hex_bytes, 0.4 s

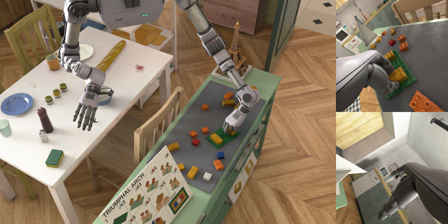R -365 1164 1042, -29 71 -64, 20 -61 -77, 96, tips 15 -12 123, 26 105 124, 5 106 125, -16 106 122, -40 102 103. L 290 1534 1326, -3 100 1, 79 2 61, 25, tips 16 -27 124, 22 -67 125, 5 -67 123, -12 -43 56, -28 -40 51. Base. Camera 2356, -2 72 69, 100 3 0

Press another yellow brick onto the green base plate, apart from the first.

8008008008008008000008008008008008008008008008008008008008008008007C07F17768197F780EDCB7BFA2B90181A6C886A800708862800800800800800800800800800
